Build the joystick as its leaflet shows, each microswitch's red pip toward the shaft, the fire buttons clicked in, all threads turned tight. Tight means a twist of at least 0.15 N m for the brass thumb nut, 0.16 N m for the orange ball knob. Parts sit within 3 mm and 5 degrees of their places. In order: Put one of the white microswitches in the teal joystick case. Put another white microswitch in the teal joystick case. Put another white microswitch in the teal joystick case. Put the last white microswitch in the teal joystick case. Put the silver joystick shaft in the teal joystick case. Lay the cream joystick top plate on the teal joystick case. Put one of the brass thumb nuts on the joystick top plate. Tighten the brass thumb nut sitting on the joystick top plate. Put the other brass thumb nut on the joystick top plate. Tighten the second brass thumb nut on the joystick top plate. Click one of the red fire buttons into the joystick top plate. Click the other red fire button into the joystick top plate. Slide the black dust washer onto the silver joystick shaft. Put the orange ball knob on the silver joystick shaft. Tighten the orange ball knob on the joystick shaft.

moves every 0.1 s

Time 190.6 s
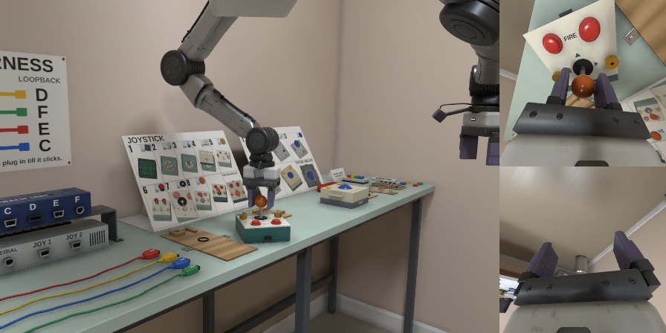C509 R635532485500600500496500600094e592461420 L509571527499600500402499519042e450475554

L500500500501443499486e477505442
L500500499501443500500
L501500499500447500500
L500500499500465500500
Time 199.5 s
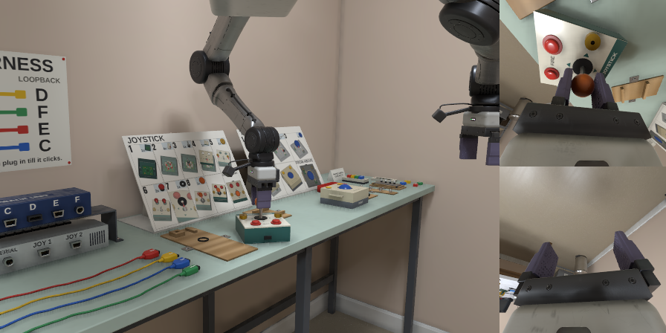C509 R635532485500600500496500600094e592461420 L509571527500600500480500598034e470473577

L500501499500555500500
L500501499500556500500
L501501500500556501500
L501501500500555501500
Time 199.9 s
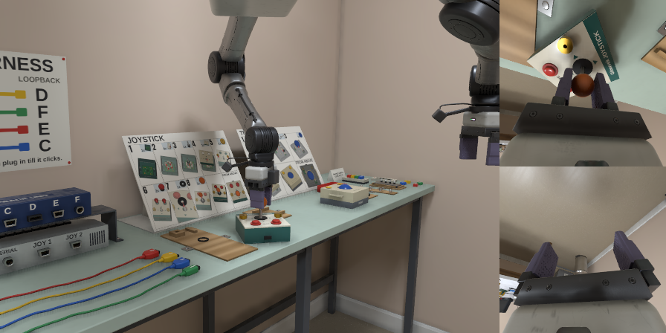C509 R635532485500600500496500600094e592461420 L509571527500600501556499583034e483472584

L500501500499555500500
L500501499499555500500
L500501499500556500500
L500501499500556500500e528501505
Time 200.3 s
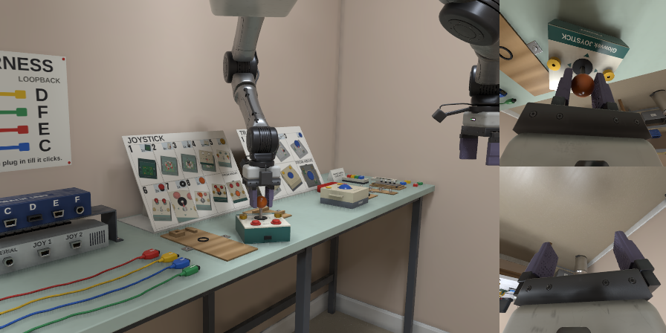C509 R635532485500600500496500600094e592461420 L509571528500600500598500518034e493472588

L500501499500556500500
L500501499500555501500
L500501499500555500500
L500501499500556500500
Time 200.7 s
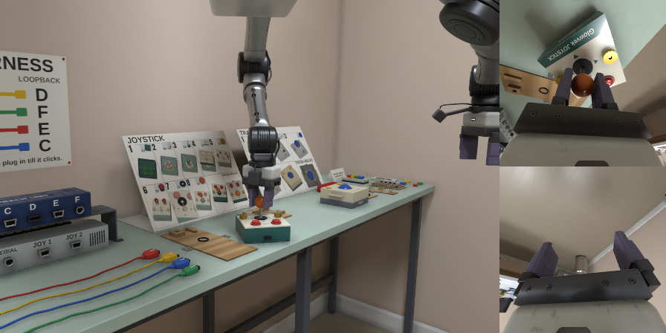C509 R635532485500600500496500600094e592461420 L509571528500600500582500442034e504471589

L500501499500556500500
L500501499500556501500
L500501499500556501500
L500501499500556500500
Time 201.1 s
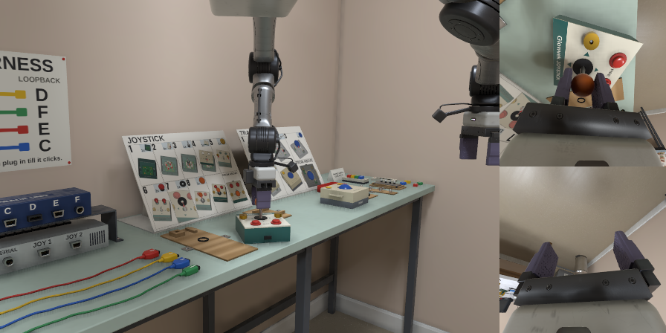C509 R635532485500600500496500600094e592461420 L509571528500600500516500401033e513472589

L500501499500556500500
L501501499500553500500
L501501500500535500500
L501501499499515500500
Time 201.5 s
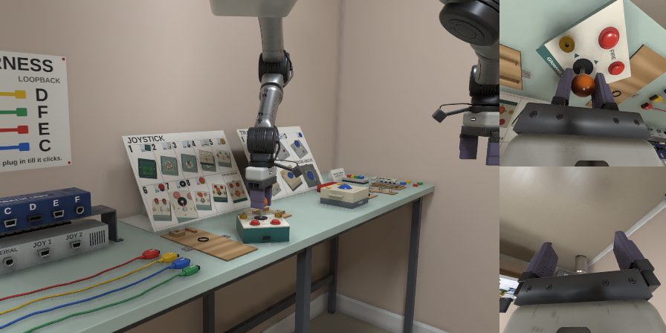C509 R635532485500600500496500600094e592461420 L509571528500600501452501413033e521472588

hold
hold
L500501499500501500510
L500501500500501500509
hold
